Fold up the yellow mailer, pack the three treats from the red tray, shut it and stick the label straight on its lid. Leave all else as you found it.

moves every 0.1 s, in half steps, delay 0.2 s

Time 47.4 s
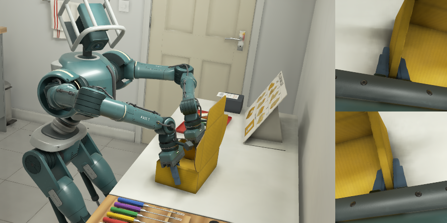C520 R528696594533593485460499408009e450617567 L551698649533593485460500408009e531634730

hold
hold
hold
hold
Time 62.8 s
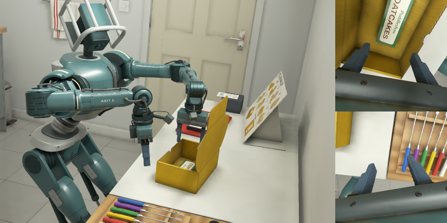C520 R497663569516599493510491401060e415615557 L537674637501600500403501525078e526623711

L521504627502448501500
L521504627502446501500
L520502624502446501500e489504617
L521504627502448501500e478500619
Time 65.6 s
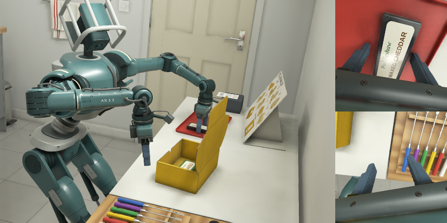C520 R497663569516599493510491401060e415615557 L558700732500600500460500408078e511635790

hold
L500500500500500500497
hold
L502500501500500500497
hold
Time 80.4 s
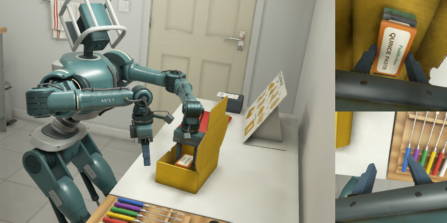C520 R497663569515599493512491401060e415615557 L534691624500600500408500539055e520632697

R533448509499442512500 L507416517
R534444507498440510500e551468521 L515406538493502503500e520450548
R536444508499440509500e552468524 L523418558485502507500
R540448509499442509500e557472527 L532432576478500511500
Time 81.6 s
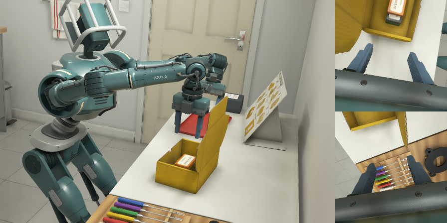C520 R532640575499600500591501459060e460604579 L554651666482589458408500539068e530626751

R516504499 L569486478480500508500
L569494451484500506500
L562498446487500505500
R500500500 L540502464
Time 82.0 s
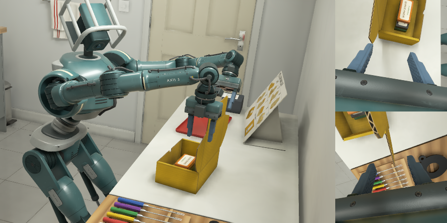C520 R538642576499600500591501459060e466606584 L568647666476580445408500539068e530628748

hold
hold
hold
R499522502500500500460 L496516485500500500460
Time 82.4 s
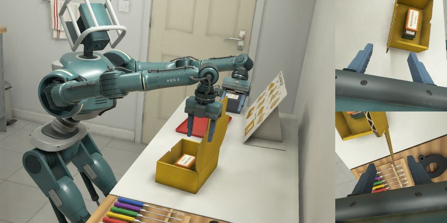C520 R538642576500600500591500459060e466606584 L574647660474577441408500540068e531627735

R499544502500500500460 L491534474500500500460
R500554500500500500460e488514482 L489542470500500500460
R499548502500500500460 L490536473500500500460e501516496
R499528502500500500461 L493522483500500500460e501506496
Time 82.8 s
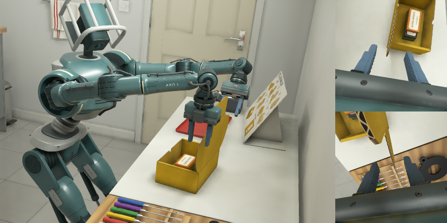C520 R538648576500600500591500459043e465608582 L573652657475577441408500540049e531629734

L497508493500500500464
R500500500
R499500502500504500500 L499500502500498500500
R491500506500522500500 L490500503500480500500
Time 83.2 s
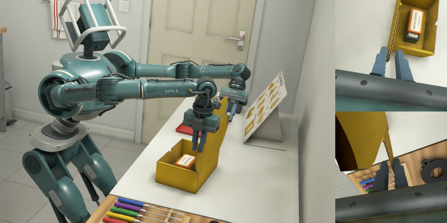C520 R538654576500600500591500459007e464609580 L572655654474576441408500540013e531631734

R483500510500540500500 L482502505500460500500
R480500515500548500500 L477502506502450501500
R483500517500550500500 L476502503502450501500
R485500519502550501500e486488492 L476502500502452501500e491488555
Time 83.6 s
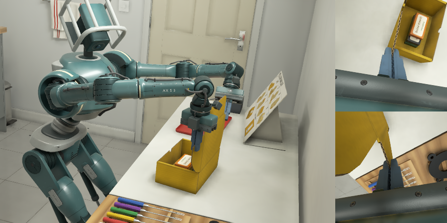C520 R535653578500600500581500442002e461609578 L570655655487576437402500520002e531633743

R486500520502550501500e486486495 L474504499502450501500e490480542
R488500521502550501500e490488498 L476504496502450501500e493478527
R488500524502550501500 L477504494502450501500
R490500525500550500500 L479506492502452501500
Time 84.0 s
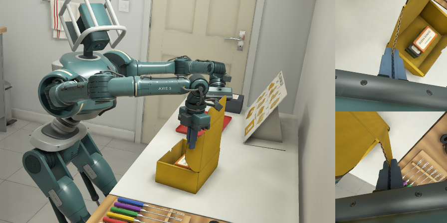C520 R532654581500600500554499416002e457606576 L564655655512576436402500482002e529631755

R492500526500550500500 L477506491503452500500
R494500525501550498500 L476508488503450500500
R496502527500550497500 L478508487501450498500
R496502527500550497500e495484504 L480508486500450500500
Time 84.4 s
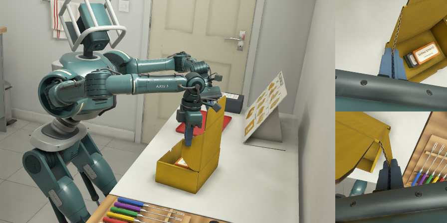C520 R530654587501600499519499402002e455605575 L559655653535575444415501448002e529626757

R499502526501550498500e497482508 L481508485500452500500
R499502526501548496500 L483508483500450497500
R499504526500548493500 L481510482498450496500
R496508527498544486500 L479516485494456491500
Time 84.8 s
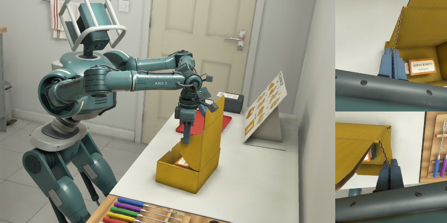C520 R529654592504600498481499402002e454602575 L554655650555573459440500420002e530621748

R489514526494538477500 L476522493489462480500
R478524521490522466500 L473532503486478468500e499510463
R470532515484508460500e441488473 L473538510486492461500e501518481
R466536513481500460500 L475544514485500458500e503530482
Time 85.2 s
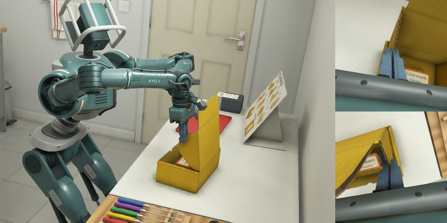C520 R527657598518598491453501412002e450599574 L549658647574561472467497406002e530620734

R470540511480496459500 L480546515487502456500
R471544509480494459500e471528472 L482548515488502455500
R477542508480494462500e485542472 L486546512491502457500
R485524507491496479500 L493528507497500473500
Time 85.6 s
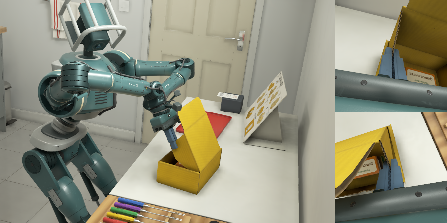C520 R521665600549584477454502411002e438598569 L543666650588530464464495407002e531626731

R495506504499496494500
hold
hold
R478472511502500501540 L504504501504496498500
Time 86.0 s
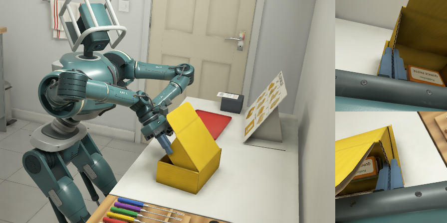C520 R519669601561574471456502410002e436603565 L541671651591514461461496408002e531632728

R458444515499498504540
R454434492490480510540
R459448457480464522540
R474458443476456527534
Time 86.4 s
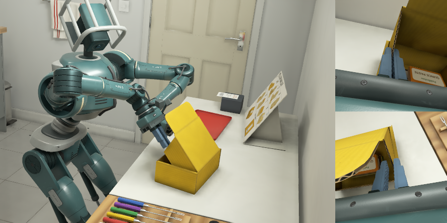C520 R513662602560575471458499409016e433601565 L541671651591513460461496408002e531632728

R486460446475452529500e449524482
R500460458475450529500
R510458468476448527500
R520454478477446526500
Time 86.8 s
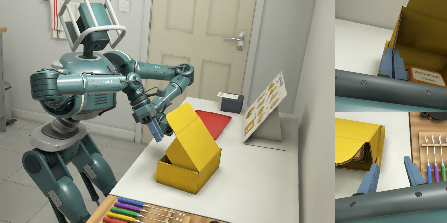C520 R507652591553581476492477403052e417604561 L541671651591513461461496408002e531632727

R526452484479446527500
R532452496479448527500
R539454508479448527500e553460530
R545460529480446525500e566458539
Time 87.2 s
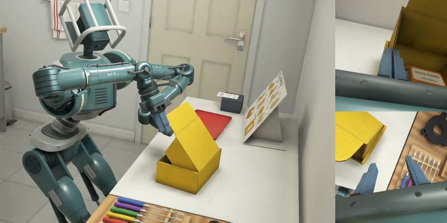C520 R512642587544588482536465413055e419602562 L541671651591513461461496408002e531632727

R552466551481448523500e579462548
R555484578486456520500e586468555
R556496598490464515500e587474561
R553506606492474511500e582480565
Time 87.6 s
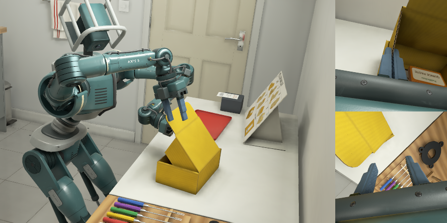C520 R522634595533593485571465440055e434593570 L541671651591513461461496408002e531632727

R547510604494478508500e576488566
R530516587498484506500e553494549
R508522562499492502500
R487530540500496500500 L506502502
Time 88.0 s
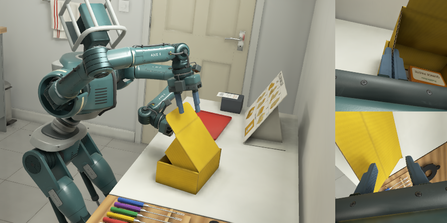C520 R533635618528595486585469457055e452589584 L541671651591513460461496408002e531632727

R474538526
R474544516
R480552511
R492560504e506514492
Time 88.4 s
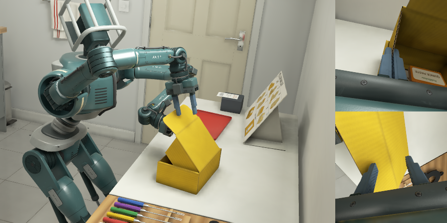C520 R530642626528595486586469459054e455589587 L541671651591513461461496408002e531632727

R500558500e510514497
R504538498
R503518500
R500508500
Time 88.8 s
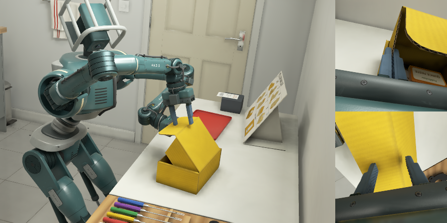C520 R528652627528595487586469459054e456591585 L541671651591512461461496408002e531633727

hold
L499498504504496501540
L477494523506500502540
L457490543510504502540e502480518
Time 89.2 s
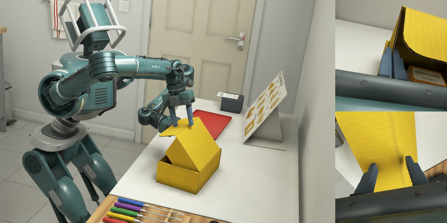C520 R528653627528595487586469459054e456592585 L541671651591513461461496408002e531633727

L490494571525510506536e501452569
L536498581541514511500
L554500562550522516500
L549502532551532518500
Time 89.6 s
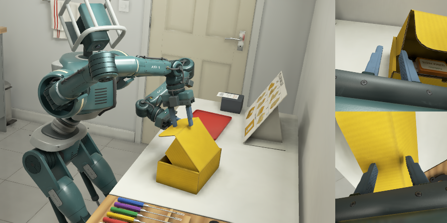C520 R528653627528595487586469459055e457592585 L538670662588521458456508411037e531628734

L543500508548536522500e461426580
L539500496546538522500e465438554
L535498488546540522500e473454528
L532500486546540522500e483464507
